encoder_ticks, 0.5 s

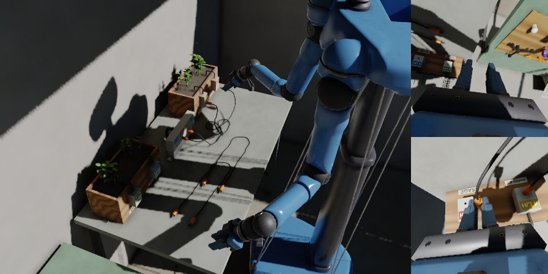R joints 55 9 80 28 -59 -46, 454 -596 116, 62 -19 -76, 29 96 0, 14. L joints 54 -9 107 40 -77 -64, 413 437 168, 70 -10 -71, 14 99 0, 30. Torso joints 816. Base. Camera 357 1228 1350, 9 -75 -66, -99 -12 1
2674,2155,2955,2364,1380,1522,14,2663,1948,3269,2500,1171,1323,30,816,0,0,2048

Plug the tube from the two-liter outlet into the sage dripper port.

2678,2176,2919,2379,1383,1493,0,2663,1948,3269,2500,1171,1324,30,816,0,0,2048
